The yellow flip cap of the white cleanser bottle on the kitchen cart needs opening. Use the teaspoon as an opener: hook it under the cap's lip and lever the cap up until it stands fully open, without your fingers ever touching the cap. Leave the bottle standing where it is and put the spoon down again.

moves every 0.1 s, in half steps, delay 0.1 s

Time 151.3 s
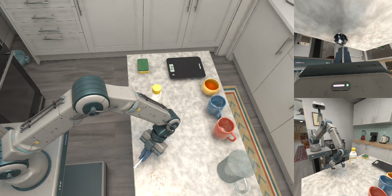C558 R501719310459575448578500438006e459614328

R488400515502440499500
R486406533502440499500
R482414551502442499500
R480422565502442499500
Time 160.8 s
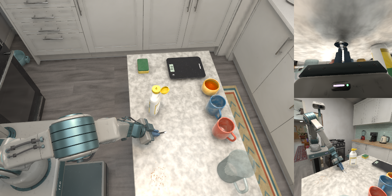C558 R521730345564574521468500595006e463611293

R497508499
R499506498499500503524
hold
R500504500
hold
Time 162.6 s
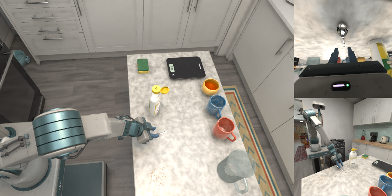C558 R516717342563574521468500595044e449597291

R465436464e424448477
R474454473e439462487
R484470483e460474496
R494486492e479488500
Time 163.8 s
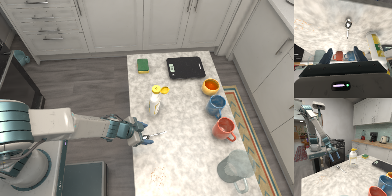C558 R509704334563575521468500595069e435588288

hold
hold
hold
hold
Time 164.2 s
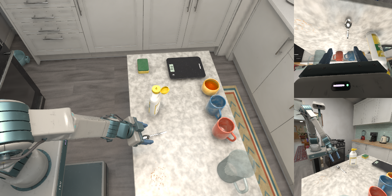C558 R509704334563575521468500595069e435588288

done
